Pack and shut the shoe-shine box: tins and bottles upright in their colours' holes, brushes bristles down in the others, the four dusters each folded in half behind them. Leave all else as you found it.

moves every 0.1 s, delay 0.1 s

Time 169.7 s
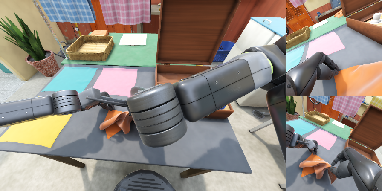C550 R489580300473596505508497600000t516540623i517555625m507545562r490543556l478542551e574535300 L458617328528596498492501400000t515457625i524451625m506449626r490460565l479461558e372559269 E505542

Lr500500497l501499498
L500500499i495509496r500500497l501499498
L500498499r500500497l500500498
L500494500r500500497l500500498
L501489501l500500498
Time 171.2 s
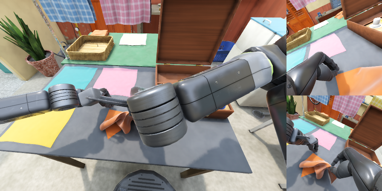C550 R489580300473596505508497600000t516540623i517555625m507545562r490543556l478542551e574535299 L458612328528596498492500400000t515457624i524449626m505449626r490459563l478460556e372557269 E505542

L503503489510499504500t501510500i501492500m500490500r500500502l500500501
L503506491512499504500t501514500i501488500m500487500r500500502l500500502
L502508495511500503500t500512500i500488500m501489500r500500502l500500502
L502508498r500500502
L501507499502500500500t499502501i499497500m501499500
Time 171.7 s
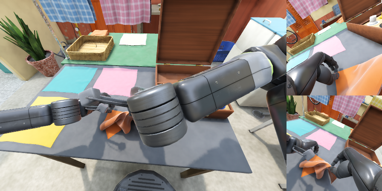C550 R489580300473596505508497600000t516540623i517555625m507545562r490543556l478542551e574535300 L458614326523597513492515402016t516468624i525439625m505437625r490460564l478460558e371561269 E505542

R501499500 L501505499r500500501
R501500501
R500501502 L500501501e502497502
R500501504 L500502503t500501500
R500501505 L500502506t500501500
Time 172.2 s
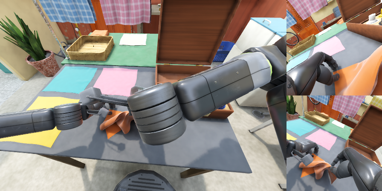C550 R489580301473596506508497600000t516540623i517555625m507545562r490543556l478542551e575535300 L458617326523596515492517402019t515470625i524436625m506436625r490460566l478461559e372561269 E505542

R501501506499500501500 L499502507
R500501507 L499502510t500497499
R500502508 L499502513
R500503510 L498503514t499493498
R500503511 L497502514t498492499
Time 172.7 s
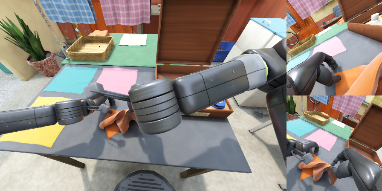C550 R489581304472596505508498600000t516540623i517555625m507545562r490543556l478542551e576537300 L458616330523596514492517402025t516476625i524436625m506436625r490460566l478461559e372561271 E505542

R500503511499500500500 L497502515501499501500t498490498
R500503511 L498502515t497492499
R500503511 L498501514t497493499
R500503510 L498501514t496493499
R500503509 L498501514
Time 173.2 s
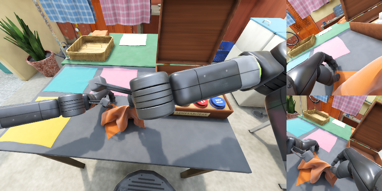C550 R488583310473596504508499600000t516540623i517555625m507545562r490543556l478542551e577539300 L457617337522596515492517402019t516470624i524436625m506436625r490460566l478461559e373561272 E505542

R500502508499500500500 L497501514t497496499
R500501507 L498501513
R499501506 L498501512t497498499
R500501504 L498501510t497499499
R500501503 L498501508
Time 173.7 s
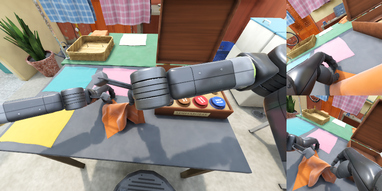C550 R488585315473596503508500600000t516540623i517555625m507545562r490543556l478542551e577541300 L456617343522596515492517402017t515468624i524436625m506436625r490460566l478461559e374561274 E505542

R501500503 L499501507t498499500
R501500502 L499501505
Lt498498500
hold
hold
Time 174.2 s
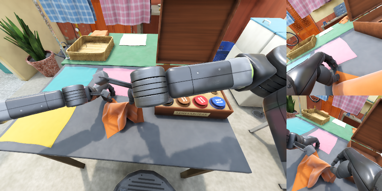C550 R488586316473596503508499600000t516540623i517555625m507545562r490543556l478542551e577542300 L455617346522596515492517402021t515471624i524436625m506436625r490460566l478461559e375561275 E505542

hold
R501499500 Lt498496499
hold
hold
L499500501
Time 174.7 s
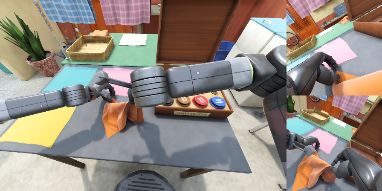C550 R488586316473596503508499600000t516540623i517555625m507545562r490543556l478542551e577542300 L455617346522596515492517402020t515471624i524436625m506436625r490460566l478461559e375561275 E505542

R501500500 L499498501t498496499
R502501499 L499493501499500500500
R503502498 L499488500498500500500t500501500i500498500m500497500
R503503498 L498483499498500501500t501510501i500492500m500491500e499489500
R503504498 L498481498498500501500t502516501i500487500m500486500
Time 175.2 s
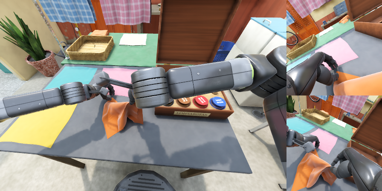C550 R488586316473596503508499600000t516540623i517555625m507545562r490543556l478542551e578542300 L455614346522597513492515401018t513468624i524435625m506435625r490460566l478461559e375560275 E505542

R503505499e503499499 L497478496497500500500t501515500i500488500m500488500
R503505499e503499499 L496478492497500500500
R504505498e504504500 L495480485497500501500
R504507498499500500500e504506500 L496486479497500502500
R504506499 L497489476497500501500
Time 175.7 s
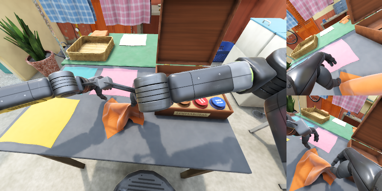C550 R489590316472596503508500600000t516540623i517555625m507545562r490543556l478542551e579543300 L452604343521597508493510401049t514485624i524421625m506421625r490460566l478461559e373554272 E505542

R504506499 L496492475498500501500
R504507498 L496495473498500501500
R504505499 L497494474498500501500
R503504499 L497494478498500501500
R503504499 L498495481498501501500
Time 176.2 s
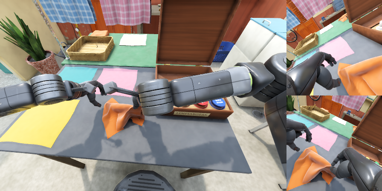C550 R491594316472596502508500600000t516540623i517555625m507545562r490543556l478542551e581546299 L450601330519598505493506400049t514485624i524421625m506421625r490460566l478461559e369553264 E505542

R503503499 L499496484
R502502499 L499496486499500501500
R502502498 L499497489
L500498493
hold
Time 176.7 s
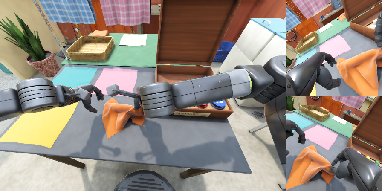C550 R492596316473596502508500600000t516540623i517555625m507545562r490543556l478542551e582547299 L448599322518598502492504400049t514485624i524421625m506421625r490460566l478461559e367552259 E505542

R501499500 L501499498
hold
hold
hold
L501501499t501497501i500503500m500503500
L502503500t501494500
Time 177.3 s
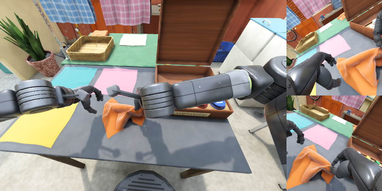C550 R492596316473596502508500600000t516540623i517555625m507545562r490543556l478542551e582547299 L448599321518598502492504400049t514485624i524421625m506421625r490460566l478461559e367552259 E505542

L504506500t500498500i500502500m500502500
L506509499m500501500
L507513500
L508516500
L509519500
